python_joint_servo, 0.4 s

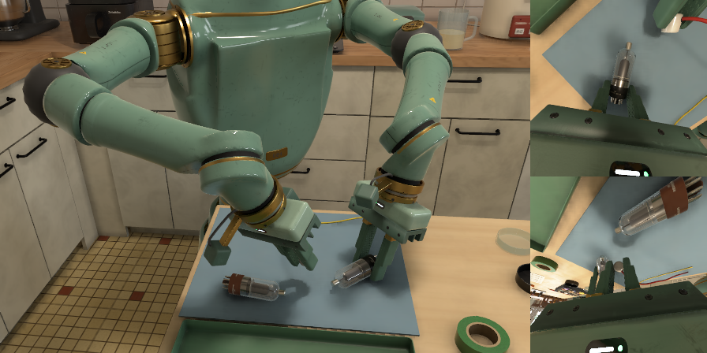R joints 102 46 -100 84 138 -76 116, 574 -197 52, 1 48 -87, -91 -37 -21, 17. L joints 102 -9 -110 42 137 -76 161, 602 -92 16, 1 -28 -96, -100 -7 0, 29. Torso joints 255. Camera 1011 -487 484, -77 41 -49, 48 88 -2
right.servo_j([1.781, 0.807, -1.737, 1.461, 2.403, -1.324, 2.026])
right.gripper.move(0.017)
left.servo_j([1.773, -0.163, -1.914, 0.733, 2.397, -1.325, 2.813])
left.gripper.move(0.029)
torso.move(0.255)

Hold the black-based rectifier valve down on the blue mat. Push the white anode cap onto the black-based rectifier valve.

right.servo_j([1.559, 0.716, -1.534, 1.085, 2.700, -1.471, 2.011])
right.gripper.move(0.000)
left.servo_j([1.775, -0.162, -1.913, 0.737, 2.398, -1.325, 2.814])
left.gripper.move(0.001)
